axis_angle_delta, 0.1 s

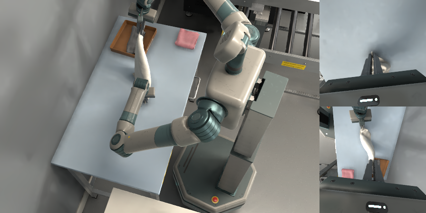R 596 -174 1246, 17 3 -99, 97 17 17, 6. L 506 1 866, 9 -19 -98, 90 43 0, 6. Base. Camera -71 810 2609, 24 -41 -88, -89 -45 -4

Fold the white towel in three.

right position: 0.0 -0.4 -0.6; rotation: 0.00 1.00 0.01 0.9; gripper: 0.7
left position: 0.1 2.0 3.3; rotation: 0.56 0.28 -0.78 2.3; gripper: 0.7
